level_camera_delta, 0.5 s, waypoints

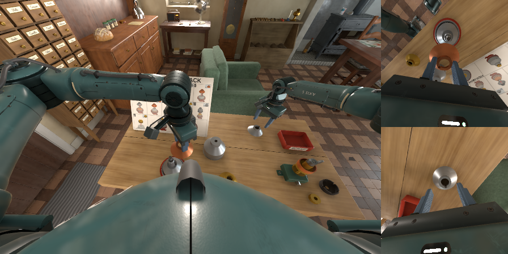R 369 489 448, 0 100 0, -53 0 85, 59. L -32 366 235, -1 100 0, -52 0 85, 37. Base. Head 0 50. Camera 570, 0 77 64, 100 0 0

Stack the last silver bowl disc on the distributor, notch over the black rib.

R498536500500500499500 L465511479500500500491 B500500500
